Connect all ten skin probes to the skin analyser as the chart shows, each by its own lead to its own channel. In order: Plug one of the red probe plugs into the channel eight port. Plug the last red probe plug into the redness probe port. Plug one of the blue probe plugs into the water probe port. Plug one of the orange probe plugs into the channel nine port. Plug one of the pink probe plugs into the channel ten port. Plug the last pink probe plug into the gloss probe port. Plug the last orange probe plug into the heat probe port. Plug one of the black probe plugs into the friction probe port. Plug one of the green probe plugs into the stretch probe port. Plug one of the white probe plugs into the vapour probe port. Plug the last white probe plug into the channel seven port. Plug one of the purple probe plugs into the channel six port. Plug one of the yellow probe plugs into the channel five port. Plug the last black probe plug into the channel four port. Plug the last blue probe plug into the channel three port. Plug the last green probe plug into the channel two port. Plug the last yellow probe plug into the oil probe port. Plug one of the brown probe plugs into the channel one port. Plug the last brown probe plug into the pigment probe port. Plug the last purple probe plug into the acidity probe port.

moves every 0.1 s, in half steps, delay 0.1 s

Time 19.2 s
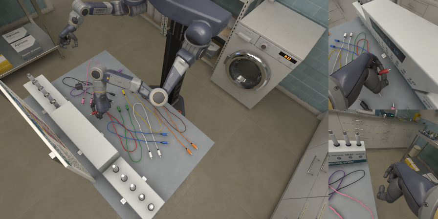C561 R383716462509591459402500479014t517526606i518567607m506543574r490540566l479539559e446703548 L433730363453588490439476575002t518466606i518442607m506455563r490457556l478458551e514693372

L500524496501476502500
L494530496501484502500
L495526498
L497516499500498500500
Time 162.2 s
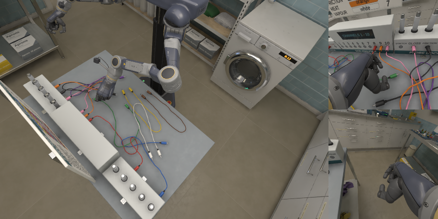C561 R360715490508591459402500480010t517529606i518565608m506544574r490540566l478539560e423702575 L433730393459591510523500597014t517474607i517433607m506456575r490460566l479461559e526662376

hold
hold
L498506501
L494514501
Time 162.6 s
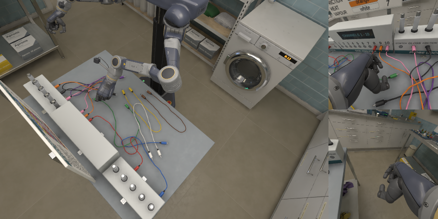C561 R360715490508591459402500480010t517529606i518565608m506544574r490540566l478539560e423702575 L433731393459591510523500597014t517474607i517433607m506456575r490460566l479461559e525663376

L484530504
L475548508e465530506
L473554509500502500500
L479550506
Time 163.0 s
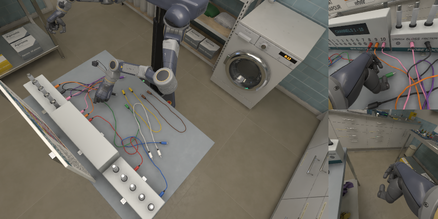C561 R360715490508591459402500480010t517529606i518565608m506544574r490540566l478539560e423702575 L429739394459591510524500597014t517474607i517433607m506456575r490460566l479461559e521667377

L487542505
L495534503
L500524500e493510504
L503514501
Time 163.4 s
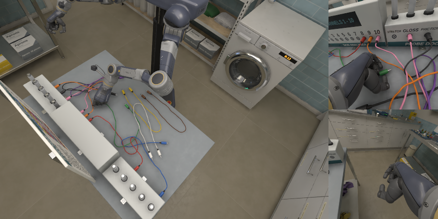C561 R360715490508591459402500480010t517529606i518565608m506544574r490540566l478539560e423702575 L426747394459591510524500597014t517474607i517433607m506456575r490460566l479461559e517674378

L503506501
L503504501
hold
hold
